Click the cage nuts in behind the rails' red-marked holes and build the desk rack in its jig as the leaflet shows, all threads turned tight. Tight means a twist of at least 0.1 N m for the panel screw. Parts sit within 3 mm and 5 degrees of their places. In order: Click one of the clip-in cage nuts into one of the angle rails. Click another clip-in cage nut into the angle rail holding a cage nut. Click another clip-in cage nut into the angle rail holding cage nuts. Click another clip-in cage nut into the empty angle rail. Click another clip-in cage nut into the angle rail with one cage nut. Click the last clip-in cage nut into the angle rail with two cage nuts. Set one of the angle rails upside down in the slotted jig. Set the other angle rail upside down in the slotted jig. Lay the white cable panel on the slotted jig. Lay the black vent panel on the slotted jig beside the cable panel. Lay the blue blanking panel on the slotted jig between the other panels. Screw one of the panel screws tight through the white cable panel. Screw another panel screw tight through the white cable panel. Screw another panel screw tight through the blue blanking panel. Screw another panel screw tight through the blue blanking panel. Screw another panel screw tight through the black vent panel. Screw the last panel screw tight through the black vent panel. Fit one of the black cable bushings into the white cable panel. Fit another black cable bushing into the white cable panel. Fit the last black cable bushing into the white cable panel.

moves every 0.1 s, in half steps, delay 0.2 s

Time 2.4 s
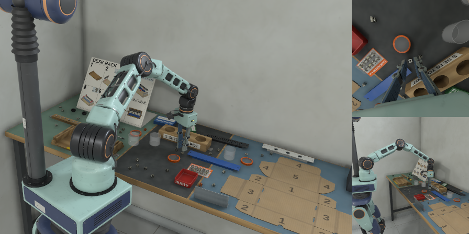C527 R528729626500600499434500575024e476615570

hold
R500500500
hold
hold
R502510501500502500493
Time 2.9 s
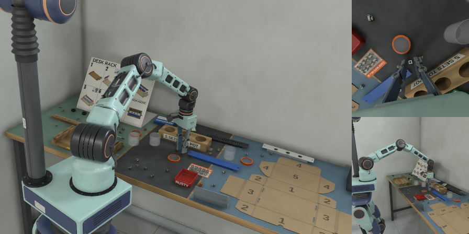C527 R528731626500600500434500575024e476616570

R503522499
R503526499500502500500
R503524499500502500500
R500514500
hold
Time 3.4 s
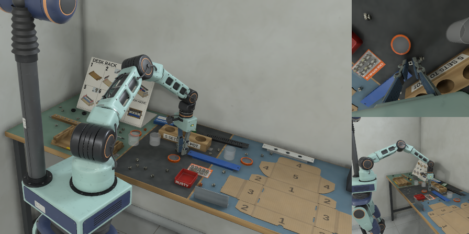C527 R528735626500600500435500576017e477619571

hold
R500506500500502500484
hold
R500506500500500500500
hold
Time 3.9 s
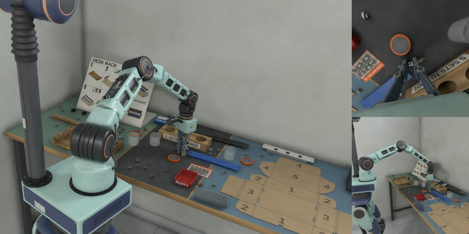C527 R529735625500600500435500576016e477619571

hold
hold
hold
hold
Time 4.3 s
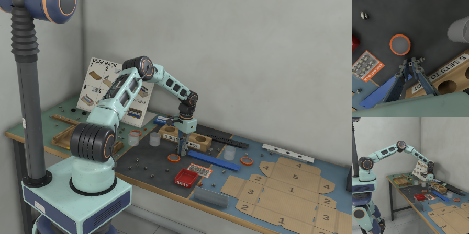C527 R529735626500600500435500576012e477619571

hold
hold
R500470500
R499434497e485462489
R497398492e478442480
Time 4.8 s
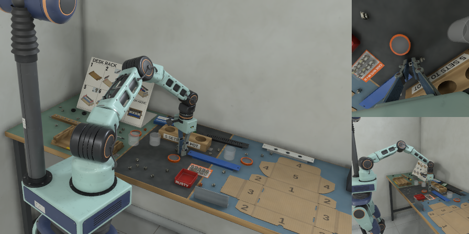C527 R529735626500600500435500576011e477619571

R493392475500502500500
R483416441499504502500
R475450405497506501500
R470478386497508501500
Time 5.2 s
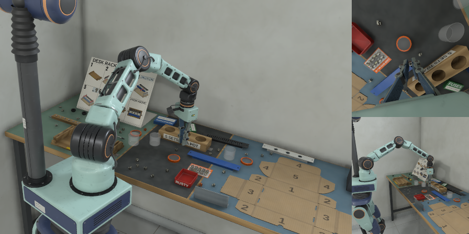C527 R528715622500600501436499577011e472602564

R468494380497508501500
R467500378497508501500e475438446
R469500383497508501500e479446448
R472500402497506501500e484458454
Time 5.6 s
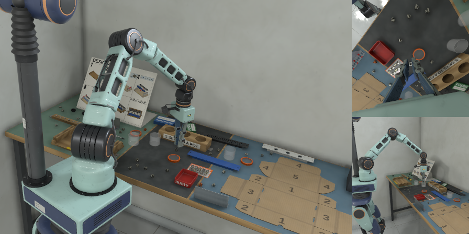C527 R521710597500600501440499580011e466586552

R479502422497504501500
R490502457
hold
hold
